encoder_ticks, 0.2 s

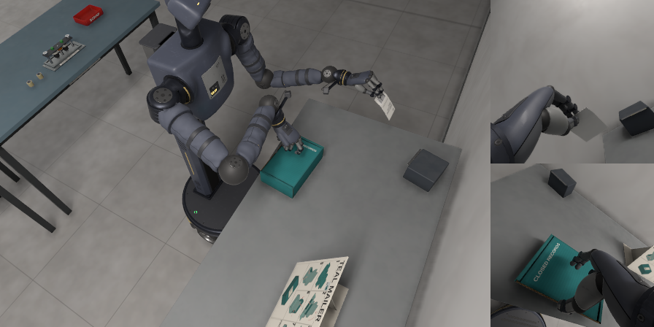R joints 77 17 -96 117 48 -94 109, 412 21 126, -16 7 -98, 98 -13 -17, 75, tips 15 2 124, 23 92 125, 6 92 125, -10 40 66, -21 39 60. L joints 8 17 13 98 -117 18 135, 647 355 199, 87 -5 -50, -50 2 -87, 0, tips 15 -42 124, 24 -53 124, 5 -52 126, -10 -43 56, -22 -41 51. Torso joints 750. Base. Camera 794 -760 1255, -36 45 -82, 86 51 -10
2919,2241,959,3383,2589,979,3293,75,15,2,124,23,92,125,6,92,125,-10,40,66,-21,39,60,2144,2236,2191,3162,715,2252,3586,0,15,-42,124,24,-53,124,5,-52,126,-10,-43,56,-22,-41,51,750,0,0,2048

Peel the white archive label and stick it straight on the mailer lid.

2919,2241,959,3383,2589,979,3294,75,15,2,124,24,92,125,6,92,125,-10,40,66,-21,39,60,2144,2237,2190,3161,717,2250,3585,0,16,-54,119,22,-46,122,6,-43,121,-10,-42,56,-21,-41,52,749,0,0,2049
